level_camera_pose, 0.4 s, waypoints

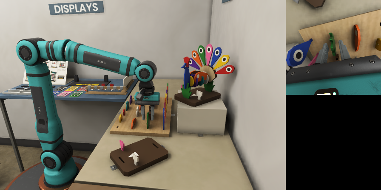R 8 431 855, 0 100 0, -99 1 16, 31. Camera 1351, -1 35 94, 100 4 0
R502608464500600500401501516031

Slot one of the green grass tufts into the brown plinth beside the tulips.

R502608464501600500401501516000
